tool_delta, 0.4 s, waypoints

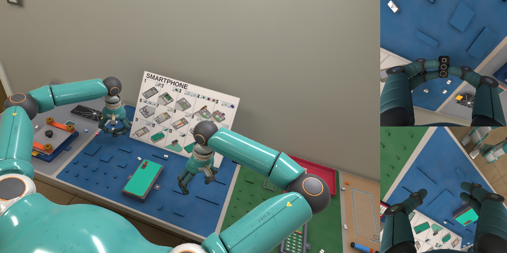R 92 755 588, -1 100 1, -89 0 -45, 65, tips 0 -42 146, 12 40 146, -12 40 146. L -239 820 882, -2 100 0, -99 -2 -12, 14, tips 0 16 129, 12 -15 130, -12 -15 130. Base. Camera 881, 6 65 76, 100 -9 0

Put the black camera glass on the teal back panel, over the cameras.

R500500500500500500501t500500500i500500500m500500500 L624406497501500542486t500498499i500503499m500502499
